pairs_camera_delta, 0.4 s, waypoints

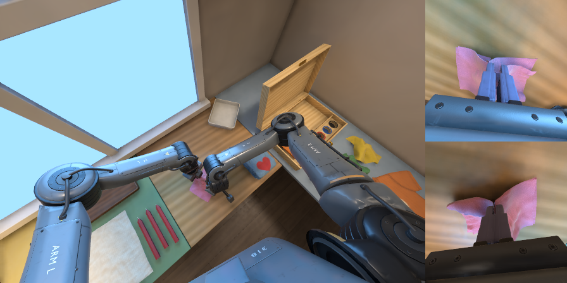R 2 230 743, -9 34 94, -54 77 -33, 3. L -85 180 764, 9 45 89, 54 -77 33, 10. Base. Head -25 67. Camera 845, 0 -40 -92

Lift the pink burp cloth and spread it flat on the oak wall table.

R: position x=+2 y=-28 z=-30 rotation rx=-0.4 ry=-2.5 rz=-6.7 grip=-3 | L: position x=-4 y=-19 z=-35 rotation rx=-0.1 ry=-2.7 rz=-6.3 grip=-4 | base forward=+0 left=+0 turn_left=+0.0
